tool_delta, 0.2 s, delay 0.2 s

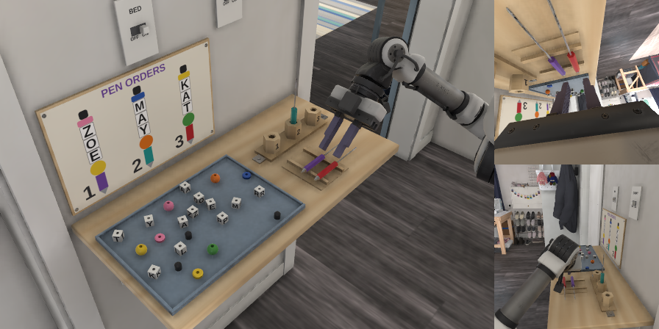R 173 598 757, -50 71 -50, 70 0 -71, 26. Camera 670, 0 65 76, 100 1 0

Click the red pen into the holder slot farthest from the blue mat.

R534503523499500499500
